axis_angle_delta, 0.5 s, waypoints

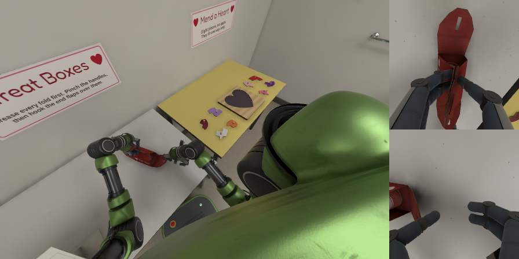R 388 -83 832, 12 14 -98, -63 -76 -19, 46, tips 0 -32 130, 12 30 130, -12 31 131. L 547 83 888, 9 -11 -99, 62 -77 15, 5, tips 0 14 146, 12 -9 147, -12 -9 146. Base. Camera 94 -37 1570, 49 -29 -82, -51 -86 0

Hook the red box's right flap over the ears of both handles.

right position: -2.0 2.1 -0.9; rotation: 0.79 -0.60 0.06 7.3; gripper: 4.6; thumb: 0.0 0.0 -0.1; index: 0.0 0.0 0.0; middle: 0.0 0.0 0.0
left position: 0.0 0.0 -0.8; rotation: -0.89 -0.45 -0.02 0.6; gripper: 0.0; thumb: 0.0 -1.0 -0.2; index: 0.0 0.3 0.0; middle: 0.0 0.3 0.0
base: 0.0 0.0 0.0
